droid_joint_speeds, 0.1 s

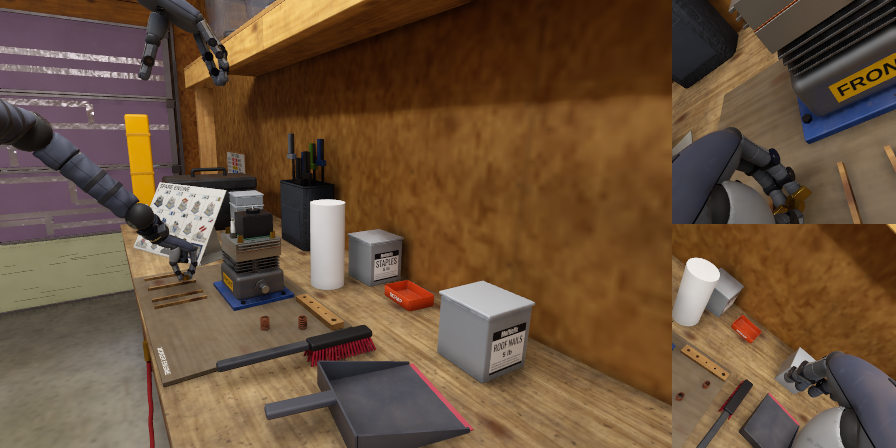R joints 126 8 -83 97 -90 97 -91, 436 73 573, 0 0 -100, 100 0 0, 96, tips 15 -12 123, 21 106 124, 4 106 125, -13 107 122, -28 104 102. L joints 69 74 -116 82 31 -17 78, 488 536 61, 0 0 -100, -96 -26 0, 7, tips 15 -34 125, 24 -58 125, 7 -55 125, -10 -40 60, -21 -40 54. Torso joints 888. Base. Camera 290 -642 482, 52 82 -23, 85 -53 1

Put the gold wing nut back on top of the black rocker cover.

[-0.01, 0.00, 0.00, -0.01, 0.00, 0.00, -0.01, 0.00, 0.000, 0.000, 0.000, 0.000, 0.000, 0.000, 0.000, 0.000, 0.000, 0.000, 0.000, 0.000, 0.000, 0.000, 0.000, 0.77, 0.34, -0.14, 0.47, 0.97, -0.51, -1.07, 1.00, 0.000, 0.000, 0.000, 0.000, 0.000, 0.000, 0.000, 0.000, 0.000, 0.000, 0.000, 0.000, -0.003, -0.008, -0.010, 0.000, 0.000, 0.000, 0.00]
